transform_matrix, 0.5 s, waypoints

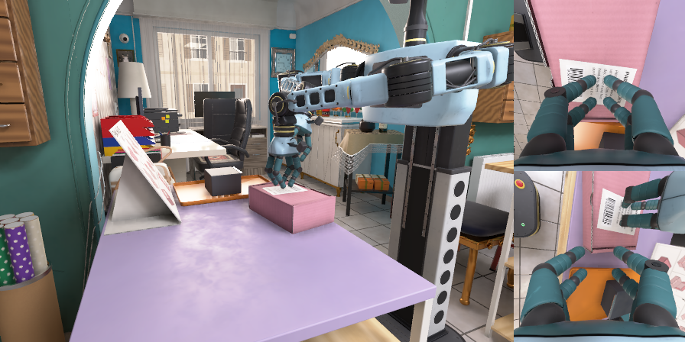R 397 -138 957, 39 23 -89, 89 16 43, 38, tips 19 -27 131, 19 27 131, -19 27 131, -19 -27 131. L 485 -46 900, 0 0 -100, 99 10 0, 9, tips 19 14 132, 19 -12 131, -19 -12 131, -19 14 132. Base. Camera 908 674 1130, -41 -88 -23, -90 43 -1
right matrix: -0.242 0.887 0.394 0.397 0.961 0.162 0.225 -0.138 0.136 0.433 -0.891 0.957; gripper: 0.038; thumb: 0.019 -0.027 0.131; index: 0.019 0.027 0.131; middle: -0.019 0.027 0.131; ring: -0.019 -0.027 0.131
left matrix: -0.104 0.995 0.000 0.485 0.995 0.104 0.000 -0.046 0.000 0.000 -1.000 0.900; gripper: 0.009; thumb: 0.019 0.014 0.132; index: 0.019 -0.012 0.131; middle: -0.019 -0.012 0.131; ring: -0.019 0.014 0.132
base: 0.000 0.000 0.000

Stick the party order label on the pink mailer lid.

right matrix: -0.301 0.918 0.259 0.417 0.938 0.236 0.253 -0.207 0.171 0.319 -0.932 0.965
left matrix: -0.109 0.994 0.004 0.481 0.994 0.109 -0.003 -0.047 -0.003 0.003 -1.000 0.886; gripper: 0.008; thumb: 0.019 0.012 0.131; ring: -0.019 0.012 0.132
